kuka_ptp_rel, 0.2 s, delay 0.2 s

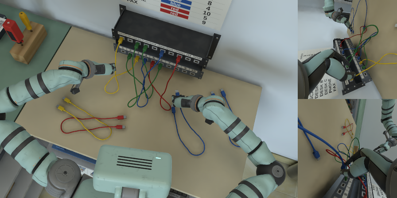R joints 83 56 -59 103 110 -49 -59, 564 -24 122, 64 30 -70, -43 90 -1, 4, tips 12 27 105, 13 49 106, 5 37 56. L joints 87 98 -52 121 107 -56 -16, 532 265 244, 63 22 -74, -33 94 0, 14, tips 13 -21 104, 13 -57 105, 6 -37 62. Torso joints 177. Base. Camera 20 -52 1219, 41 11 -91, 33 -94 3

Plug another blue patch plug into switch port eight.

R: PTP_REL {A1 2.12, A2 -6.38, A3 -2.04, A4 -7.50, A5 -9.75, A6 -2.10, A7 12.53}
R: GRIP(0.0)
R: SET_middle({middle_x 0.0, middle_y 0.1, middle_z -1.4})
L: PTP_REL {A1 0.02, A2 -0.01, A3 0.01, A4 0.02, A5 -0.02, A6 -0.03, A7 0.05}
L: GRIP(13.8)
